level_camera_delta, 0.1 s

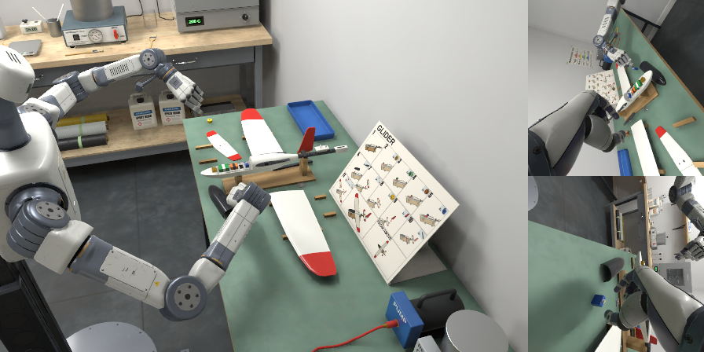R -57 940 1023, 34 82 47, -81 0 59, 24, tips 15 20 124, 15 74 126, 7 44 74, -10 40 66, -21 39 59. L -235 762 1344, 54 81 21, -45 7 89, 13, tips 15 -28 124, 15 -67 125, 6 -44 74, -10 -40 66, -21 -39 60. Base. Camera 1000, 0 62 78, 100 1 0

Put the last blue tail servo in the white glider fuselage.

R501505501500500500501t500500500i500500499m500500500r500500500l500500500 L500500500500500500501t500500500i500500500m500500500r500500500l500500500 B500500500
